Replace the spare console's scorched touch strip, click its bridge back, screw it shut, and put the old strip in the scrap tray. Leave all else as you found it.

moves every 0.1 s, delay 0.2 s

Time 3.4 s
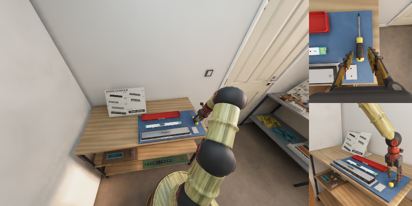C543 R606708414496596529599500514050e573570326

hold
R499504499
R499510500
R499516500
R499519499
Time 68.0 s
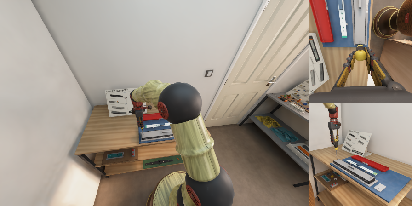C542 R470671374500600499538499408030e515548297

R506504496501442500500
R506502497500442500500
R506502498500441500500
R506501499499446500500
R504498499500470500500
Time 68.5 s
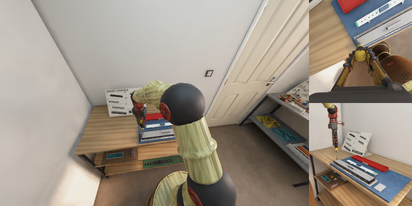C542 R473672373500600500600500492030e517547295

R502494498500498500500
R499493498500526499500
R497495498500547500500
R497498499500555500500
R498498501500557500500
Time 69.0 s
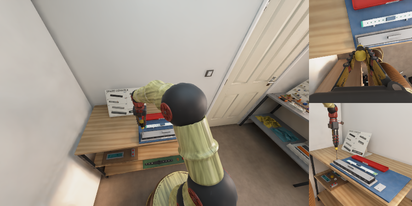C543 R472670373500600500598500480030e517547294

R498498502500557500500
R498498502500557500500
R499498503500557500500
R500498503501556500500
R501499503500556500500
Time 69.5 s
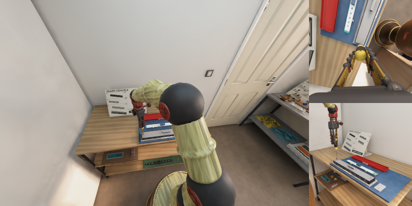C543 R471670374500600499530499404030e516547296

R501498503500557500500
R502498504500557500500
R503498504500557500500
R504498503500557500500
R505498502500557500500
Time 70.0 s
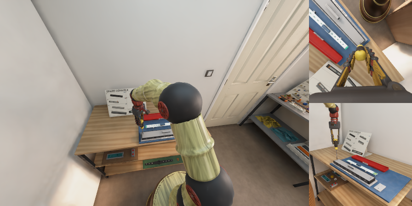C543 R471670376500600499430499428030e516548297

R506498501500557500500
R506499500500557499500
R506498500500557499500
R505498499501557500500
R505498498501557500500
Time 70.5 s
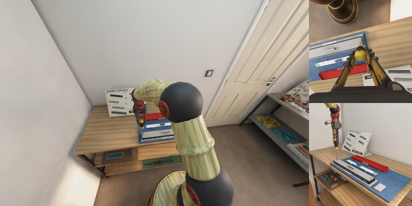C543 R473670377500600500404500527030e516548297

R505498497500553500500
R504498498500533500500
hold
hold
R501498499500500500500
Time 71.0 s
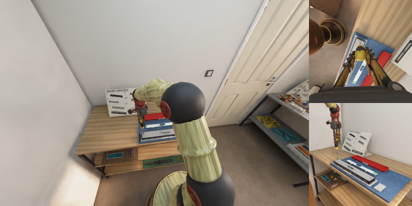C543 R474670377500600500446500584030e517547296

hold
hold
R503498498500524500500
R503499496500544500500
R503499497500533501500
R502498498
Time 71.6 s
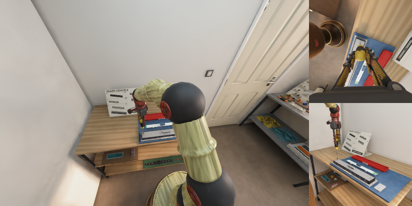C543 R475670376500600500468500595030e517547296

hold
hold
R501503500
R501506500500496500500
R500505501500476500500
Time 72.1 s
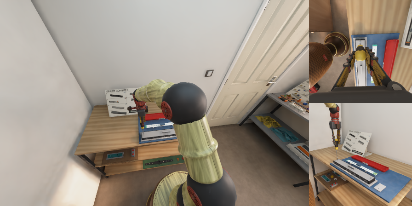C543 R475671376500600500486500599030e517547296

R499502502500454500500
R499502502501444500500
R498501502501442500500
R498501501500442500500
R498501500500442500500
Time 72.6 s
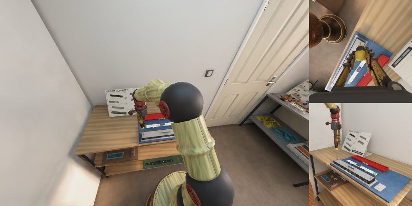C542 R473672377500600500420500560030e516548298

R498501499500442501500
R498501498500441501500
R498501497500441501500
R498501496500442500500
R499501496500442500500
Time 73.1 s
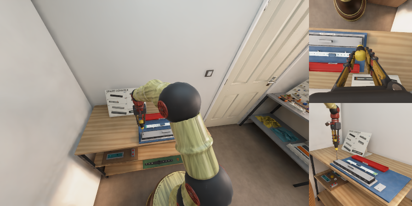C543 R471672377500600499410500457030e515549298

R500501495500442501500
R501501495500442501500
R501501495500441500500
R502501495500441500500
R503501495500442500500
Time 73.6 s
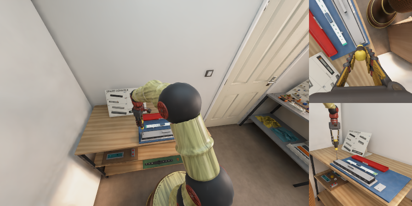C542 R470672375500600500496500400030e515548297

R504501496500442500500
R505501496500441500500
R506501497500441500500
R506501498500442500500
R506501499500442500500
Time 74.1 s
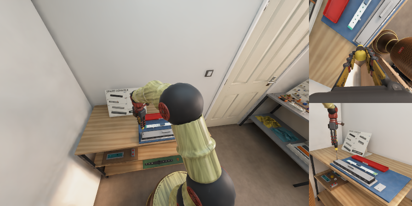C542 R472672373500600500587500451030e516548296

R506500499500446500500
R504497499500470500500
R502493499500498500500
R499492498500526499500
R498495498500547499500
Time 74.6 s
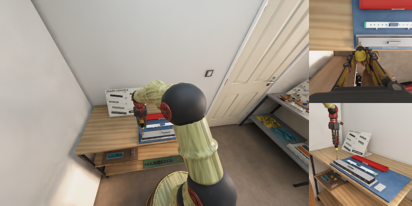C543 R473671373500600500599500515030e517547295

R497498499501556500500
R497498501501557500500
R498498502500556500500
R499498503500556500500
R500498503500557500500
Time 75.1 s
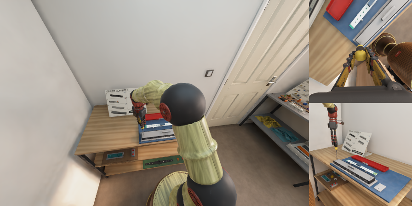C543 R471670373501600500567499426030e516547295

R500498502500557500500
R500499502501557500500
R501499503501557500500
R502498503500557500500
R503497504500557500500
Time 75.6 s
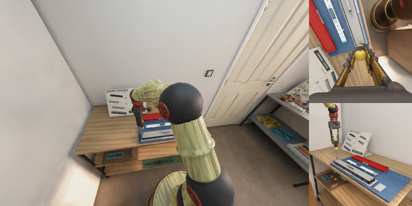C543 R471670375500600500467500406030e516548296

R504498503500557500500
R505498502500557500500
R505498501501557500500
R505498500501557500500
R505499499500556500500
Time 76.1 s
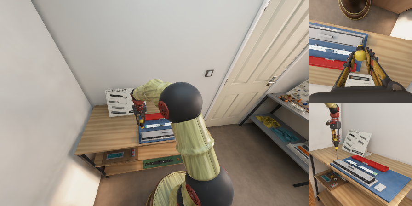C543 R472670377500600500401500485030e516548297

R506498499500556500500
R506498499500557500500
R505498497500557500500
R504498496500557500500
R503498496500553500500
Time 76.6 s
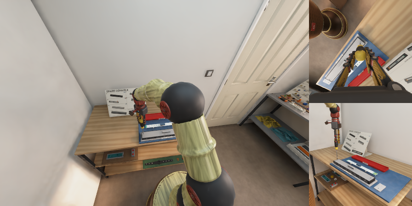C543 R474670376500600500439500579030e517547296

R503498497500533500500
R502499499500512500500
hold
hold
R501502499
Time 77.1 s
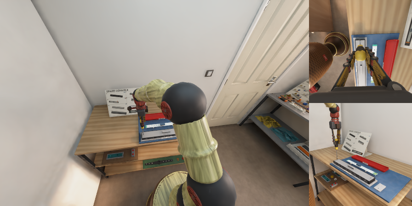C543 R475670376500600500486500599030e517547296

R501506499500496500500
R501504501500476500500
R500501502500454500500
R499501502500444500500
R498501502500442500500
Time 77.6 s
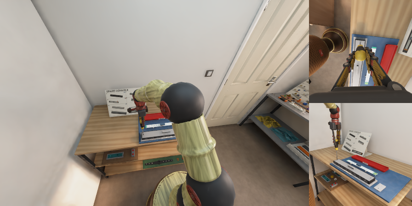C543 R474672377500600500453500588030e517548297

R498501501500442501500
R498501500500442501500
R498501499500441501500
R497501498500441500500
R497501497500442500500
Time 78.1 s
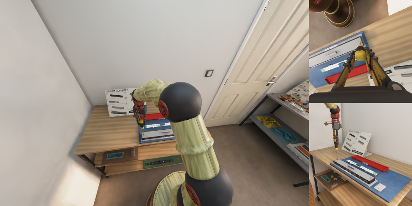C543 R472672377500600500400500499030e516549298

R498501496500442501500
R500501495500441501500
R500501495500441501500
R501501495500442500500
R501501495500442500500
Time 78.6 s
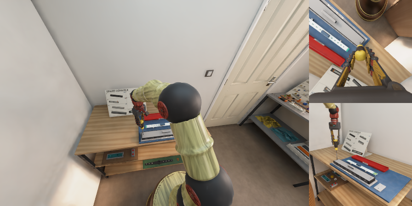C542 R470672376500600500454500411030e515548297

R502501495500441500500
R503501495500441500500
R504501496500442500500
R505501496500442500500
R506501497500441500500
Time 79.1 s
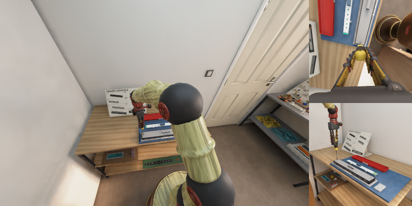C542 R471672374500600500558500418030e516548296

R506501498500441500500
R506501499500442500500
R505500500500446500500
R504497499500469499500
R502493499501498499500
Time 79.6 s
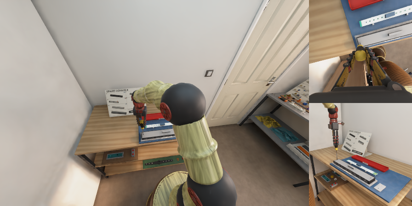C542 R473672373500600500599500511030e517547295

R500492498501527500500
R498494498500547500500
R497498499500555500500
R497499501500556500500
R497498502500557500500
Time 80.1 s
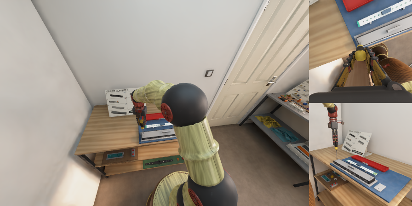C543 R472670373500600500592500460030e517547294

R498498502500557500500
R499498503500557500500
R500498503500557500500
R501498503500557500500
R502499503500557500500
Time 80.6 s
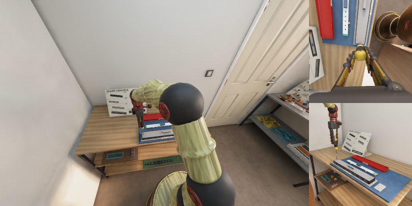C543 R471670374500600499509499400030e516547296

R502498503501557500500
R503498503501556500500
R504498503500556500500
R504498503500557500500
R505498502500557500500
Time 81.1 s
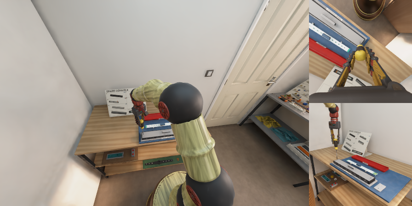C543 R471670376500600500417500444030e516548297

R505498500500557500500
R506498499500557500500
R506498499500557500500
R505498498500557500500
R505498497500557500500
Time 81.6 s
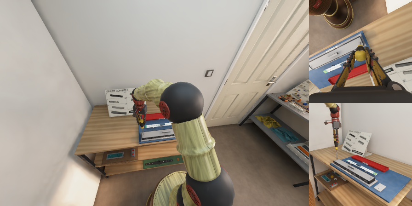C543 R473670377500600500412500547030e517548297

R505498497500557500500
R504498496500553500500
R503499497500533500500
hold
R501498499500502500500
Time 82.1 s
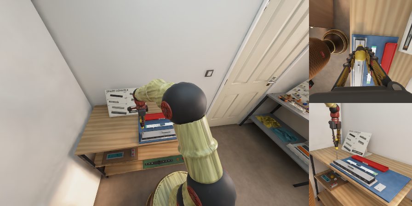C543 R475670376500600500485500599030e518547296

hold
hold
R502499500
R503500500
R502503499
R501505499500496500500
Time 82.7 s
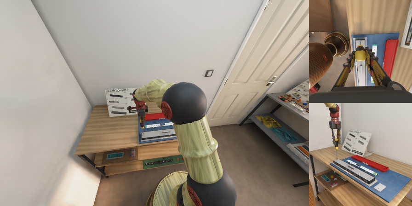C543 R475670376500600500486500599030e518547296

R500503501500476500500
R500501503500454500500
R499501503500444500500
R498501502501442500500
R497501501501442500500
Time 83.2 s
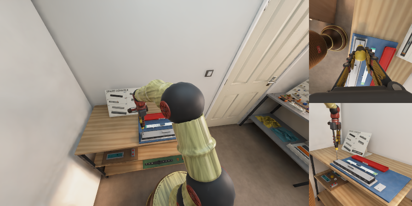C542 R474672377500600500444500583030e517548298

R497501500500441500500
R497501499500441501500
R498501498500442501500
R498501497500442501500
R498501496500441500500
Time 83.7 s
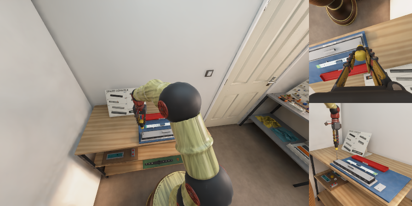C543 R472672377500600500401500489030e516549298

R499501495500441500500
R500501495500442500500
R501501495500442500500
R501501495500442500500
R502501495500441500500
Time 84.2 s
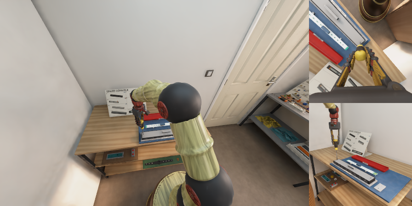C542 R470672376500600500464500407030e515548297

R503501495500441500500
R505501495500442500500
R505501496500442500500
R506501497500441500500
R506501498500441500500
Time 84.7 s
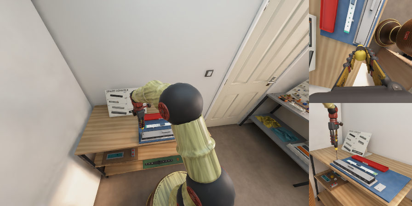C542 R471671373500600500566500425030e516547296

R506501499500442500500
R506500499500447500500
R504497499501470500500
R502493498501498499500
R499492498500526499500
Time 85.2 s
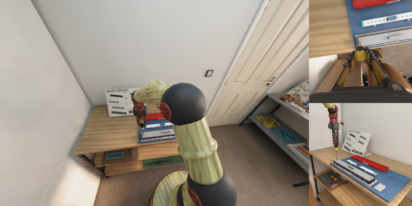C543 R473671373500600500599500516030e517547295

R498495499500546500500
R497498500500555500500
R497498501500557500500
R497498502500557500500
R498498502501557500500
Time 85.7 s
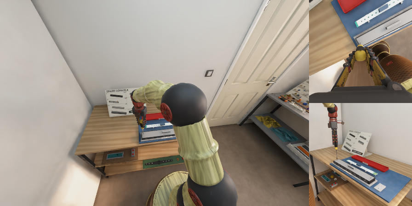C543 R472670373501600500587499451030e517547295

R499498503501557500500
R500498503500556500500
R501499503500556500500
R502499504500557500500
R502498504500557500500
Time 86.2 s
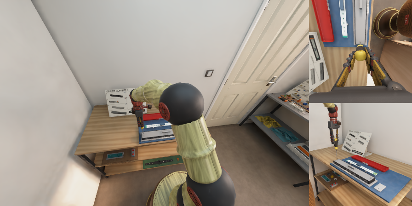C543 R470670375500600500499500400030e516548296

R503497504500557500500
R504498503501557500500
R505498502501557500500
R506498501500557500500
R506498500500557500500
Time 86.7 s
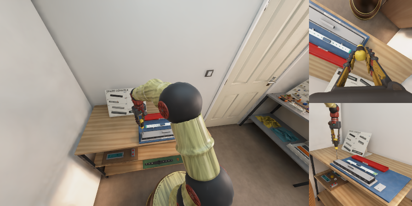C543 R471670377500600500411500454030e516548297

R506499500500557500500
R506498499500557500500
R505498498500557500500
R505498497500553500500
R504498497500533500500
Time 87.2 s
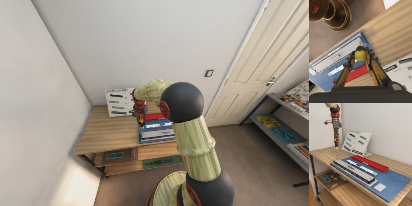C543 R474670377500600500417500556030e517548297

hold
hold
R501499500500500500500
hold
hold
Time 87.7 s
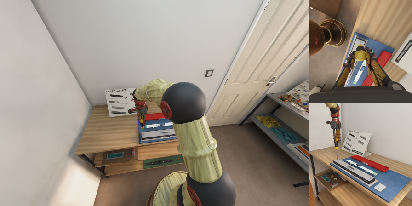C543 R474670376500600500446500584030e517547296

R502498497500524500500
R503498496500544500500
R503498497501532500500
R502498498500511500500
R502498499500502500500
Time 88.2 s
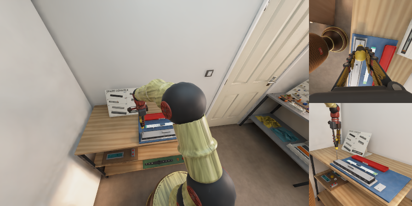C543 R475670376500600500482500598030e518547295

hold
hold
R501502499
R500506499500496500500
R500505501500476500500
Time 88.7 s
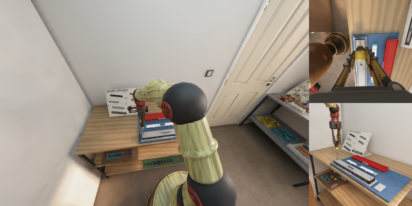C543 R475670376500600500486500599030e518547296

R500501503500454500500
R499501503500444501500
R498501502500442501500
R497501501500442500500
R496501500500442500500
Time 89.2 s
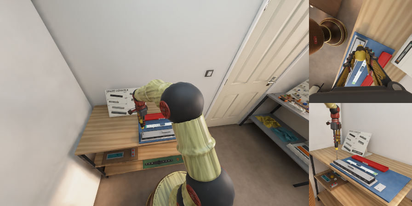C543 R474671377500600500427500569030e516548298

R497501499500441501500
R498501498500441501500
R498501497500442501500
R498501496500442501500
R498501495500441500500
